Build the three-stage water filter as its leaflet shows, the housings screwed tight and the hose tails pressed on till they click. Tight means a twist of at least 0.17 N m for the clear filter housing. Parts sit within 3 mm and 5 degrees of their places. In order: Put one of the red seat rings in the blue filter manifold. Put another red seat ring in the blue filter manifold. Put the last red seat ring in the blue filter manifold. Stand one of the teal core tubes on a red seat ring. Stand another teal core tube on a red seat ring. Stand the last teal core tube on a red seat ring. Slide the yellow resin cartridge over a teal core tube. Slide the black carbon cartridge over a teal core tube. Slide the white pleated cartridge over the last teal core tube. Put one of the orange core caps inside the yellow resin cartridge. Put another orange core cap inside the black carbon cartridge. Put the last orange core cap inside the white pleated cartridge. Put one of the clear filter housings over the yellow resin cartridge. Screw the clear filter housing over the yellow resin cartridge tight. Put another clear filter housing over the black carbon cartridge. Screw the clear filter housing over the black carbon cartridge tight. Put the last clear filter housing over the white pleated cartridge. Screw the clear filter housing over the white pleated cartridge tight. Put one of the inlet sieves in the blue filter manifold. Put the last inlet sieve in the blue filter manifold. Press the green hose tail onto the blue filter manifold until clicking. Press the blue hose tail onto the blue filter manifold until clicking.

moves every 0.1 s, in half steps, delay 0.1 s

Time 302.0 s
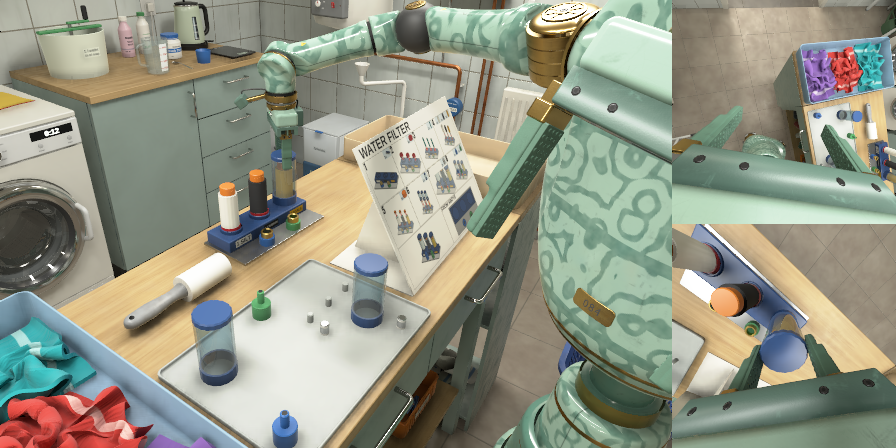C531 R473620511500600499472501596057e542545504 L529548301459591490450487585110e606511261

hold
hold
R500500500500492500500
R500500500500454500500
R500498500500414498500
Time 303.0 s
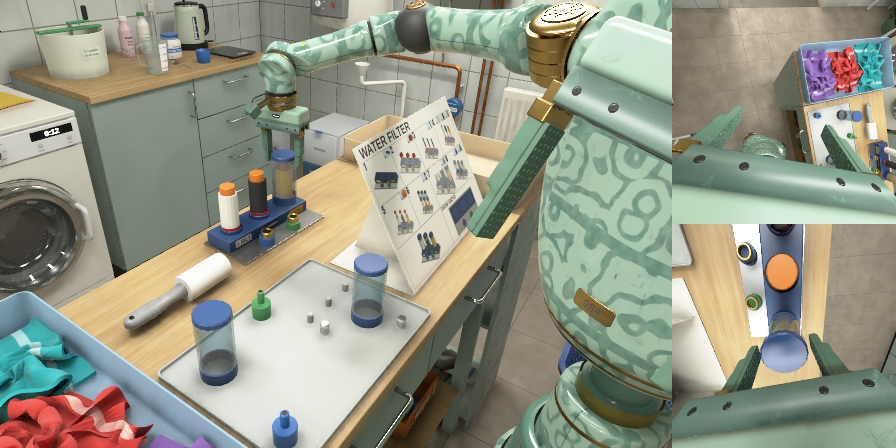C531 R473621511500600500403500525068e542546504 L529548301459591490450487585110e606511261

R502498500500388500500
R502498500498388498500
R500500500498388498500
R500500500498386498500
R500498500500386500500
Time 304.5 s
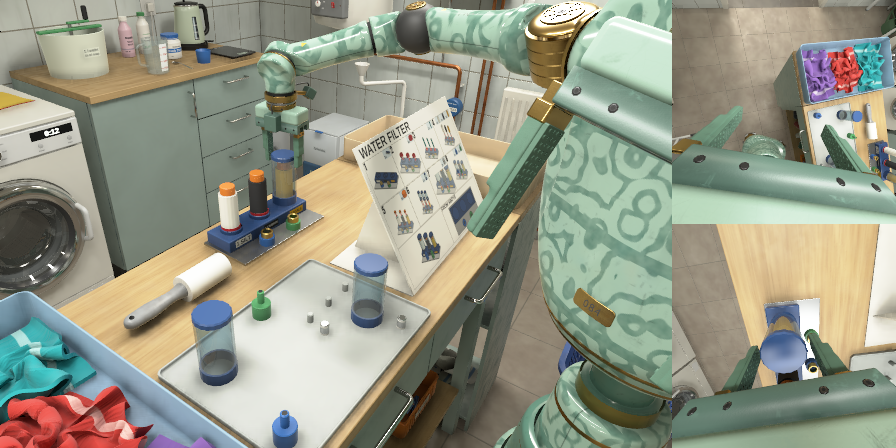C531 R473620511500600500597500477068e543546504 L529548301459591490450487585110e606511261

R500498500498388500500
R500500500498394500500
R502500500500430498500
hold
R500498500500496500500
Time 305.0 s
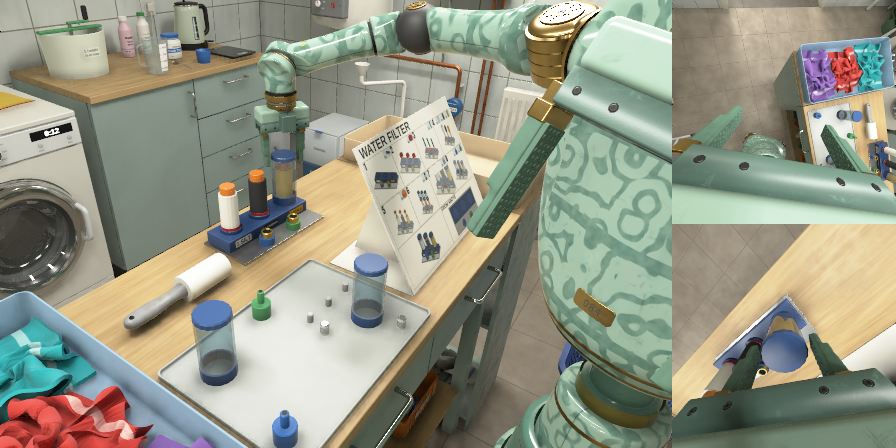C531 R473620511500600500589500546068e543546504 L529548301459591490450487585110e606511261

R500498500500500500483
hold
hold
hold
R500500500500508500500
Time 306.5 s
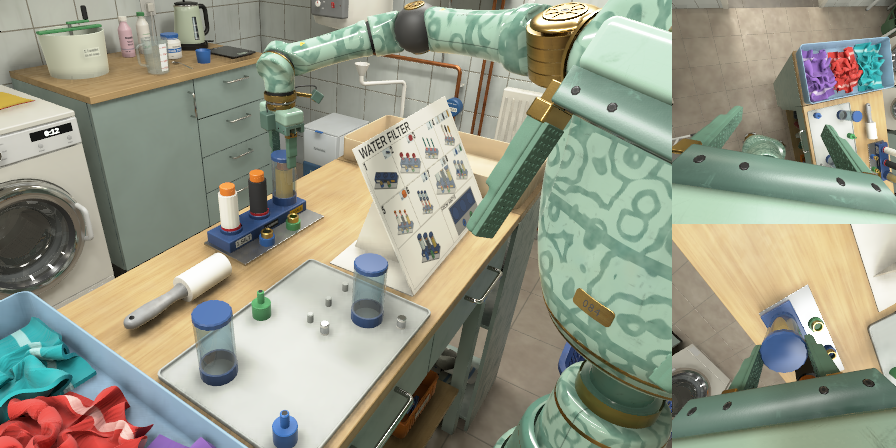C531 R473620511501600498541498409056e542546504 L529548301459591490450487585110e606511261

R500500500506614504500
R500500500506612502500
R502500500506612502500
R502500500506612500500
R502500500506612500500
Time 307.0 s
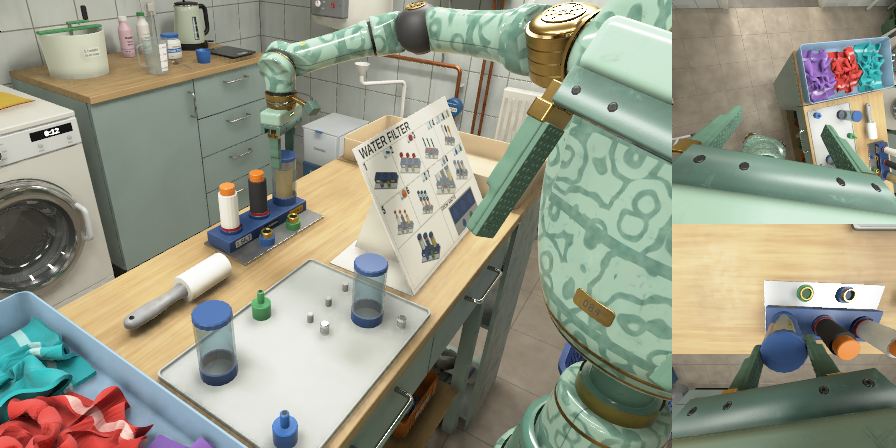C531 R473620511499600498444498417056e543546504 L529548301459591490450487585110e606511261

R502500500506614498500
R502500500504612498500
R502500500504612498500
R502500500504614498500
R502500500502612498500
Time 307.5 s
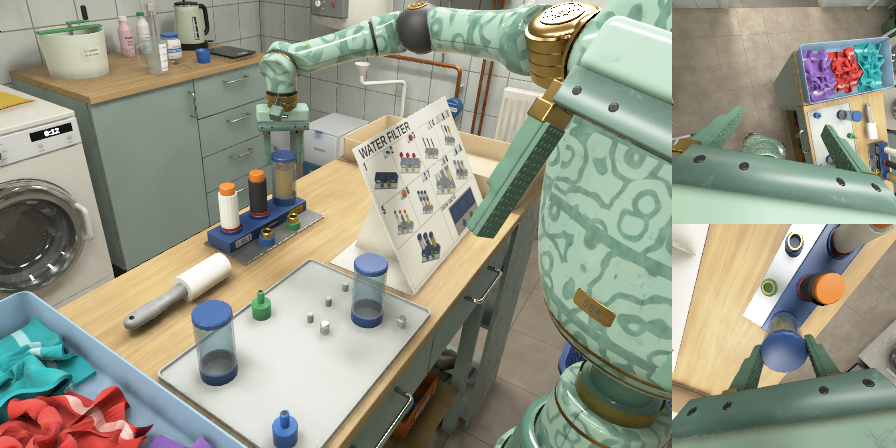C531 R473620511498600499400498504056e543546504 L529548301459591490450487585110e606512261

R502500500502612498500
R502500500502610500500
R500500500502594500500
R500500500500576500500
R500502500500556500500
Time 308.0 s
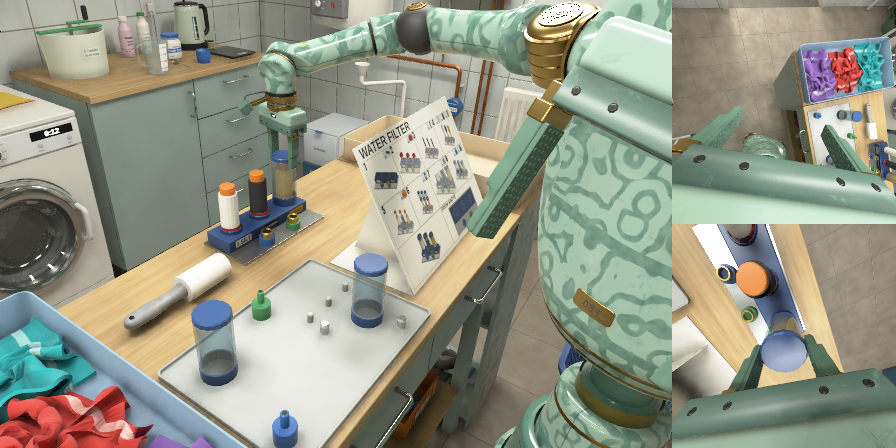C531 R473621511500600500443500582056e543546504 L529548301459591490450487585110e606511261

R500502500502540500500
R500502500502524500500
hold
hold
R502500500500508500510
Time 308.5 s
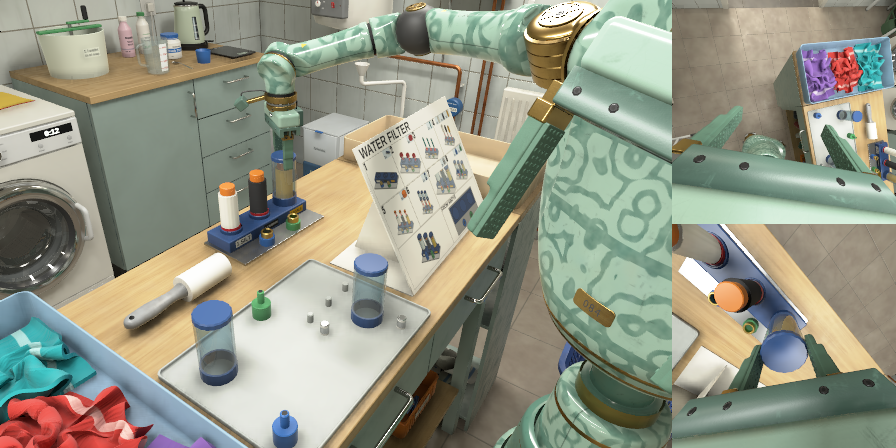C531 R473621511500600500462500593056e543546504 L529548301459591490450487585110e606512261

hold
hold
R500500500
R500496500
R500482500
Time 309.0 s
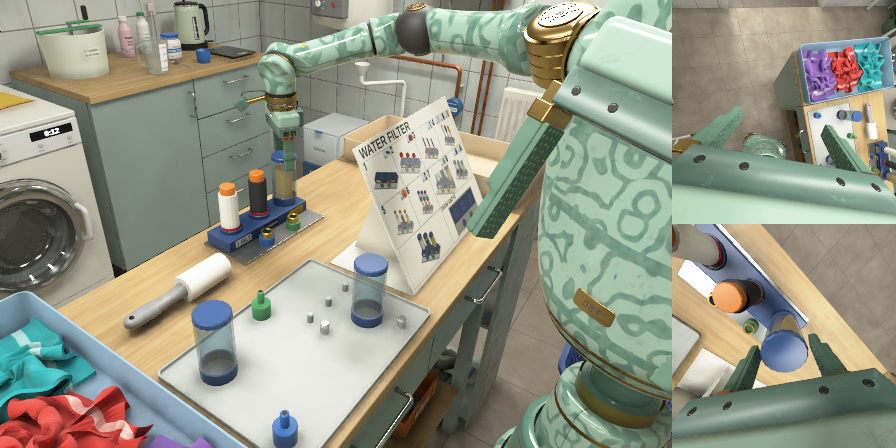C531 R473621511500600500465500594067e543546504 L529548301459591490450487585110e606512261

R500464496500498502500
R497446478500492500500
R496440456500484500504
R491462428498472500500
R488488408498464500500
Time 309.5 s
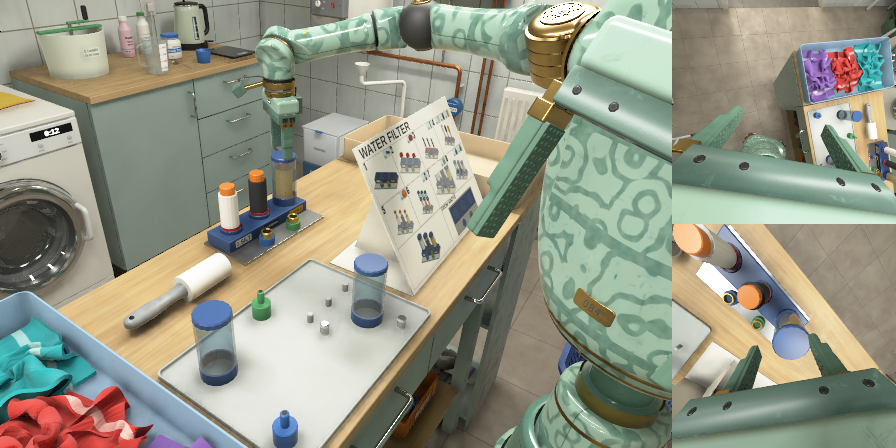C531 R472609503499600500455500589067e544544505 L529548301459591490450487585110e606511261

R488504400500460498500
R488506398500460498500
R488504396500460500500
R490504396498460500500
R490504396498460500500
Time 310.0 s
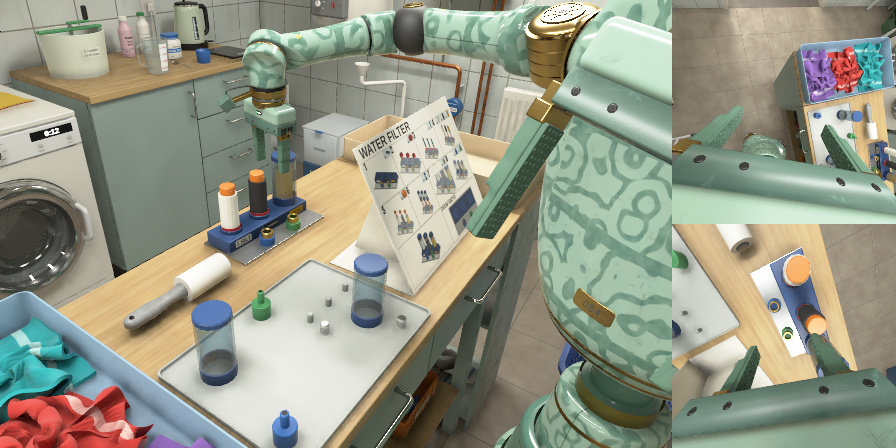C531 R469610476499600500426499567071e537547500 L529548301459591490450487585110e606511261

R488504398500460500500
R488504398500460500500
R488504398500460500500
R490504398498462498500
R488504398498462498500e458508446
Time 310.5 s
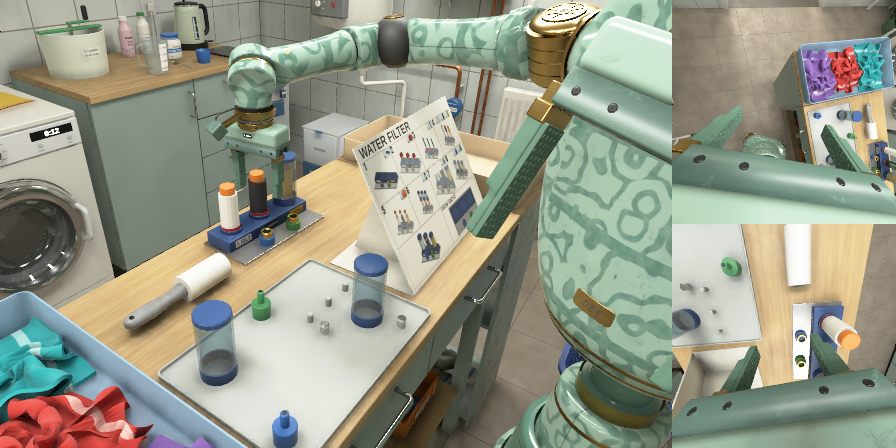C531 R466611452500600500408499540071e526551489 L529548301459591490450487585110e606511261

R488504398500460500500e457504442
R488504398500460500500
R490504398500460500500
R490502400500460500500
R488502400500462502500
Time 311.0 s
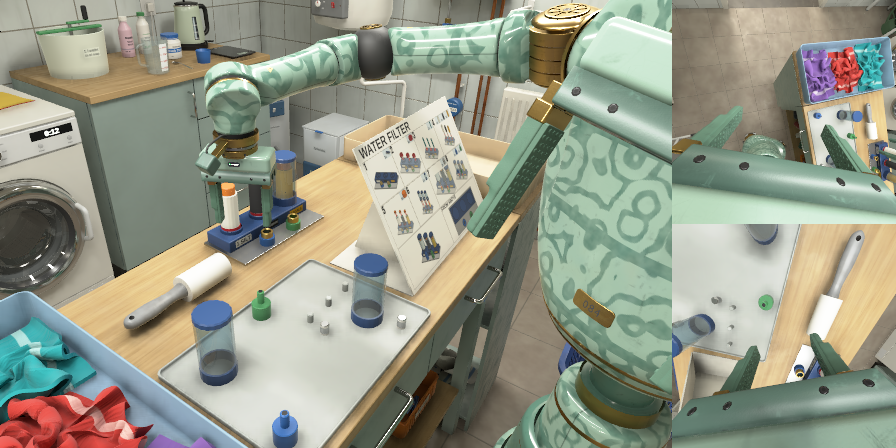C531 R463613423500600500400500501071e516553472 L529548301459591490450487585110e606512261

R488504398498462502500
R488504396498460500500
R488502400500460500500
R490502402500462500500
R490502406500464502500
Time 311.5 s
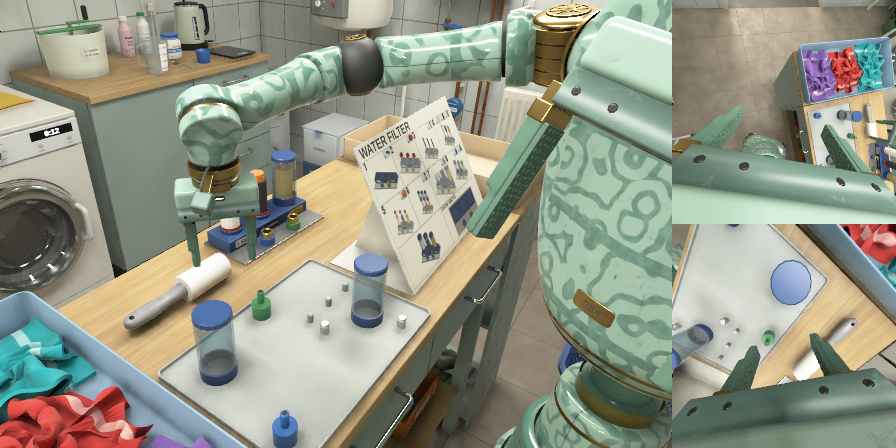C531 R460614399500600500405501469071e509553448 L529548301459591490450487585110e606512261

R491500430500472502500
R494502454500482502500
R497500478498492500500
hold
hold
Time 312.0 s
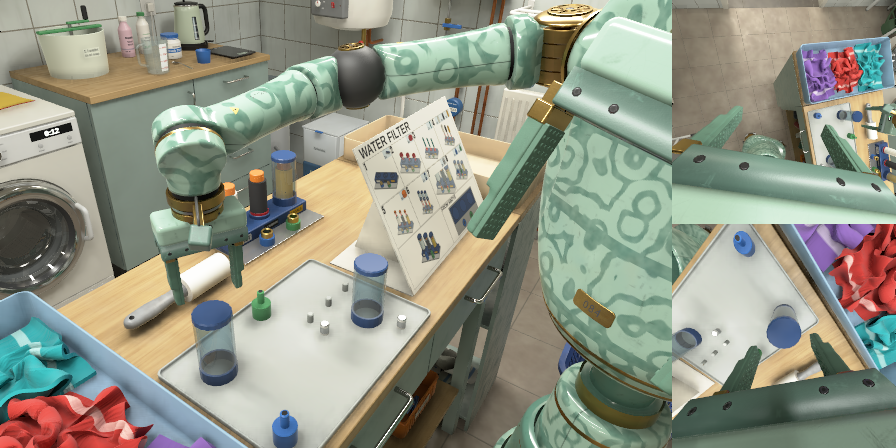C531 R458614385500600500412500453071e508553437 L529548301459591490450487585110e606512261

hold
hold
R502516500
R502536498
R502556498
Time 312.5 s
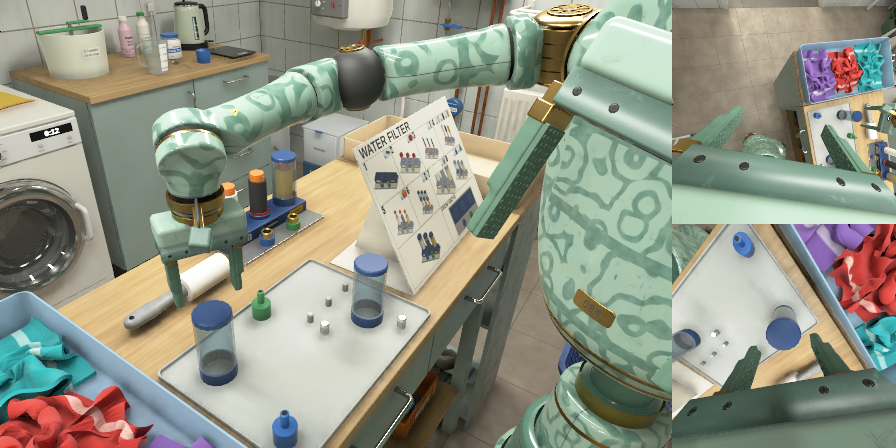C531 R458618385500600500412500453071e509555436 L529548301459591490450487585110e606512261

R502562498500498502500
R502552500
R502530500
R502512500
R500504502
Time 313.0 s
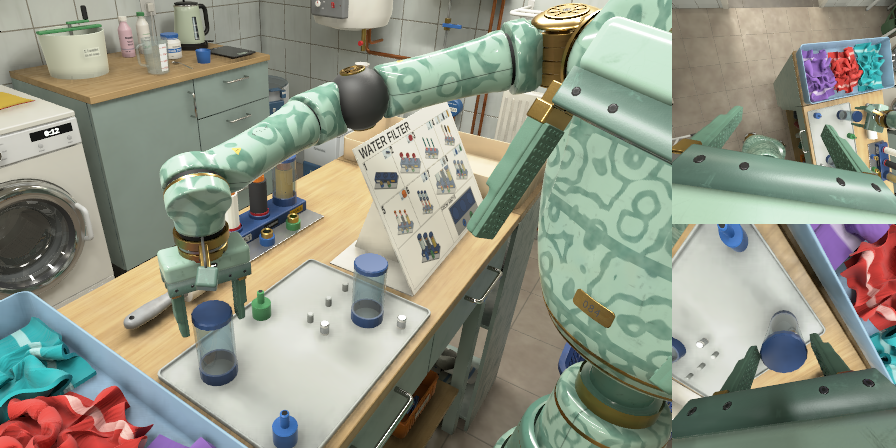C531 R458629385500600500412500452071e510561434 L529548301459591490450487585110e606512261

hold
hold
R502498500500500500480
hold
hold
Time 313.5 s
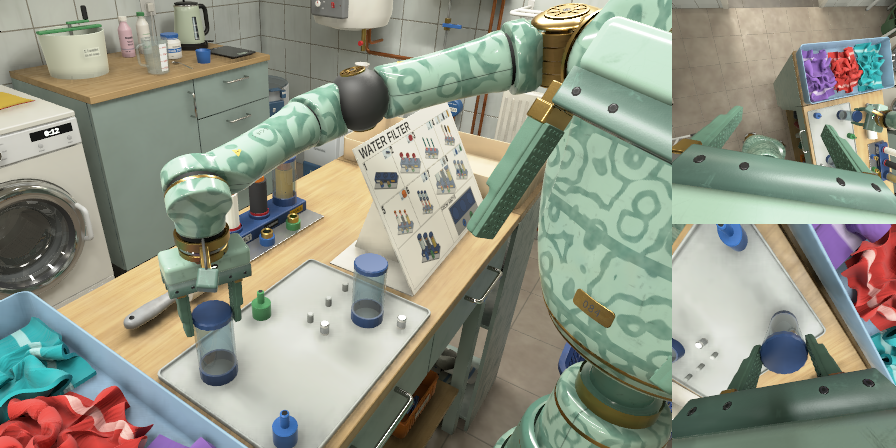C531 R458629385500600500412500452057e510561434 L529548301459591490450487585110e606512261

hold
hold
R500498500500500500492
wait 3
R500482502
R502466508500498500500
R506452536500490500500
R509448566500482498500
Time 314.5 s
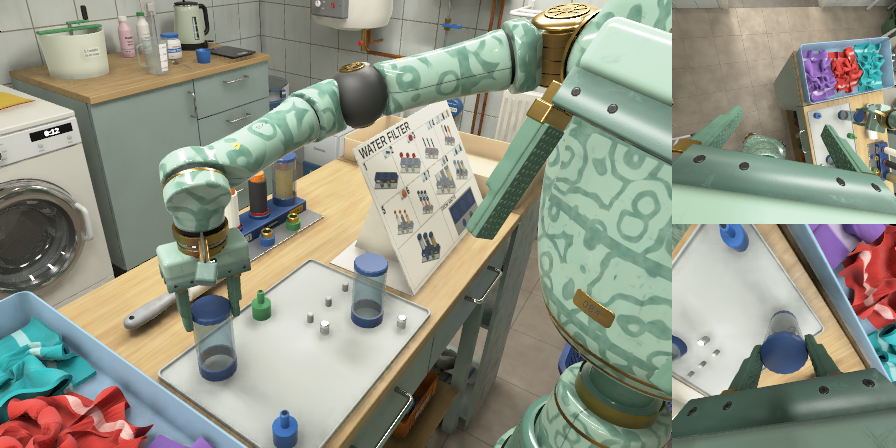C531 R458623387499600500414499450057e509558439 L529548301459591490450487585110e606512261

R510452592500476498500
R510460604500470498500
R513466608500470498500
R513464608500468498500
R513464608500468498500
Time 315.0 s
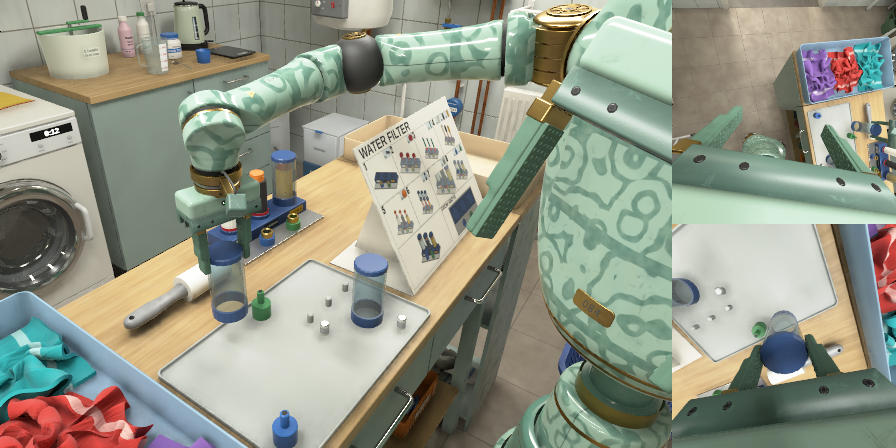C531 R461614410499600500427499432057e512550464 L529548301459591490450487585110e606512261

R513464608500470498500
R513464608500470498500
R513464608502470498500
R513464608502470498500
R513464606500470500500
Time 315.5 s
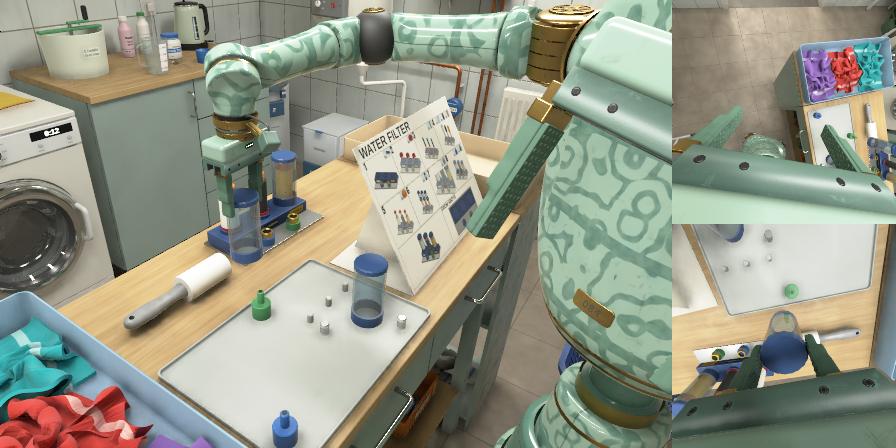C531 R464605438500600500449500414057e522544484 L529548301459591490450487585110e606512261

R513466606500468500500
R513464606500470498500
R511464606500470498500
R510464604500470500500
R513466606500470500500
